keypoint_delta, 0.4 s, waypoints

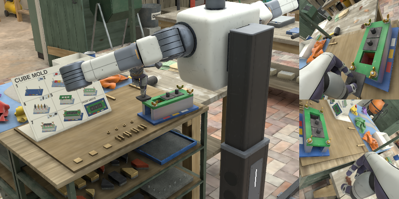R 285 658 1897, 0 100 0, -99 0 11, 11, tips 15 29 125, 15 66 126, 7 44 74, -10 40 66, -21 39 60. L -57 699 1623, 0 100 -1, -14 -1 -99, 6, tips 16 -31 124, 17 -59 126, 7 -45 63, -10 -43 56, -22 -42 51. Base. Camera 861, -2 41 91, 100 4 0

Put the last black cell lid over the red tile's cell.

R500500500499500501499500501t500499500i500500500m500500499r500500499l500500500 L570513555499500506498500495t500490497i501510497m500500501r500500500l501501500 B500500500
